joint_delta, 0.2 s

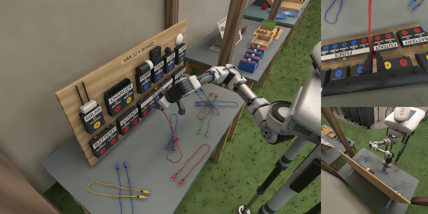R joints 36 97 -70 117 68 -95 74, 754 167 278, 63 4 -78, -7 100 0, 12. Torso joints 665. Base. Camera 300 730 946, 44 -58 -68, -80 -60 -1

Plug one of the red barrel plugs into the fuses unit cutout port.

R534456442516472522513488 B500500500
